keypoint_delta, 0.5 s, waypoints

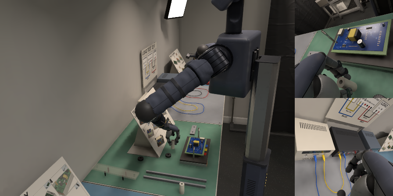R 270 509 1692, -1 100 0, -49 -1 87, 24, tips 16 20 106, 16 74 107, 6 43 74, -10 40 66, -21 39 59. L 109 765 1256, 0 100 0, -90 0 -44, 14, tips 15 -32 124, 24 -60 125, 6 -62 125, -10 -40 60, -21 -40 54. Base. Camera 822, -2 36 93, 100 5 0

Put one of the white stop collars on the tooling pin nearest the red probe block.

R500500500503500496498500503t500500501i500500500m500500499r500500500l500500500 L544422447510499513489499486t502488496i499507498m500505498r499498496l500499497 B500500501
